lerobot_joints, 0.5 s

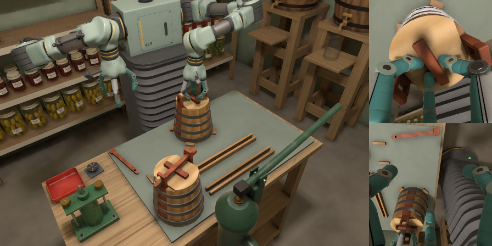R joints 102 61 -79 124 -121 131 38, 380 -289 289, 0 1 -100, -94 34 0, 109, tips 0 -63 147, 54 31 147, -55 31 147. L joints 103 16 -100 107 -107 91 -22, 434 -3 201, 0 -7 -100, 11 -99 7, 25, tips 0 23 146, 15 -12 144, -16 -12 144. Torso joints 377. Base. Camera 1245 -475 856, -67 35 -65, 49 87 -4
{"right_j1.pos": 102.0, "right_j2.pos": 60.5, "right_j3.pos": -78.8, "right_j4.pos": 123.7, "right_j5.pos": -120.5, "right_j6.pos": 131.2, "right_j7.pos": 38.3, "right_grip.pos": 77, "right_thumb_x.pos": 0.0, "right_thumb_y.pos": -63.1, "right_thumb_z.pos": 146.8, "right_index_x.pos": 54.1, "right_index_y.pos": 30.9, "right_index_z.pos": 147.0, "right_middle_x.pos": -54.6, "right_middle_y.pos": 31.0, "right_middle_z.pos": 146.9, "left_j1.pos": 103.3, "left_j2.pos": 16.2, "left_j3.pos": -99.9, "left_j4.pos": 106.6, "left_j5.pos": -106.6, "left_j6.pos": 91.0, "left_j7.pos": -22.0, "left_grip.pos": 18, "left_thumb_x.pos": 0.0, "left_thumb_y.pos": 23.5, "left_thumb_z.pos": 146.0, "left_index_x.pos": 15.2, "left_index_y.pos": -11.6, "left_index_z.pos": 143.8, "left_middle_x.pos": -15.6, "left_middle_y.pos": -11.8, "left_middle_z.pos": 143.9, "t1.pos": 376.8, "forward.pos": 0.0, "left.pos": 0.0, "turn_left.pos": 0.0}

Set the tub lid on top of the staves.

{"right_j1.pos": 102.0, "right_j2.pos": 60.6, "right_j3.pos": -78.8, "right_j4.pos": 123.8, "right_j5.pos": -120.5, "right_j6.pos": 131.2, "right_j7.pos": 38.3, "right_grip.pos": 77, "right_thumb_x.pos": 0.0, "right_thumb_y.pos": -63.3, "right_thumb_z.pos": 146.7, "right_index_x.pos": 54.5, "right_index_y.pos": 31.0, "right_index_z.pos": 146.9, "right_middle_x.pos": -55.0, "right_middle_y.pos": 31.1, "right_middle_z.pos": 146.9, "left_j1.pos": 106.0, "left_j2.pos": 16.4, "left_j3.pos": -98.5, "left_j4.pos": 106.1, "left_j5.pos": -104.2, "left_j6.pos": 93.0, "left_j7.pos": -23.7, "left_grip.pos": 21, "left_thumb_x.pos": 0.0, "left_thumb_y.pos": 23.5, "left_thumb_z.pos": 145.7, "left_index_x.pos": 18.5, "left_index_y.pos": -12.7, "left_index_z.pos": 145.0, "left_middle_x.pos": -18.4, "left_middle_y.pos": -12.6, "left_middle_z.pos": 145.4, "t1.pos": 376.7, "forward.pos": -0.1, "left.pos": 0.2, "turn_left.pos": 0.0}
